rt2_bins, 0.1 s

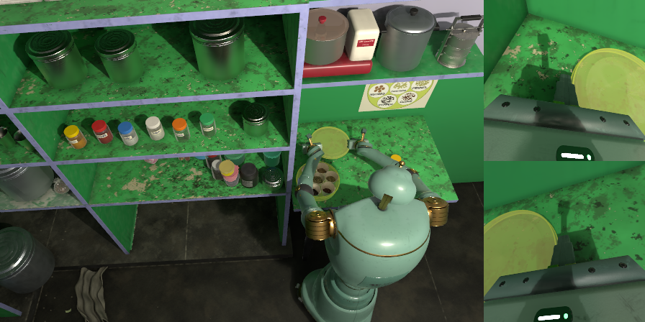R 733 -155 17, 80 -1 -60, -4 -100 -3, 0. L 739 110 20, 80 -2 -60, -3 -100 0, 0. Base. Camera -581 540 1800, 58 -1 -82, -10 -99 -6

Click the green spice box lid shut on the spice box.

0 128 131 128 128 128 128 254 128 125 128 128 128 128 255 128 128 128
